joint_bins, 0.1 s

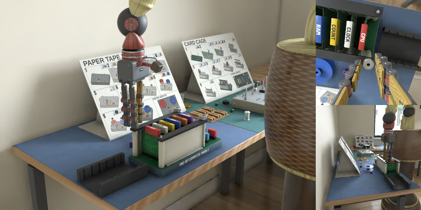R joints -37 31 39 85 0 25 30, 475 341 147, 0 0 -100, -12 99 0, 30. Torso joints 363. Base. Camera -224 1118 538, 59 -74 -32, -79 -62 -1

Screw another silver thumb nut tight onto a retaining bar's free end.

128 128 128 128 129 128 84 58 128 128 128 128
